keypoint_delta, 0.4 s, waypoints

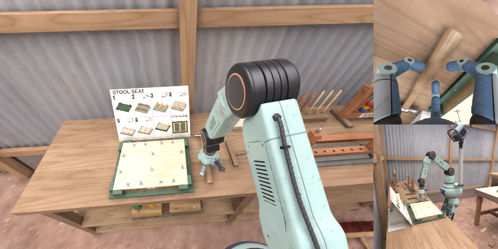R 100 754 392, 0 100 0, -100 0 -7, 46, tips 0 -31 133, 27 15 132, -27 15 132. Base. Head -5 48. Camera 1564, 0 74 67, 100 0 0

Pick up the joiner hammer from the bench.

R500508500504500500495500499t500500500i501500500m500500500 B500500500
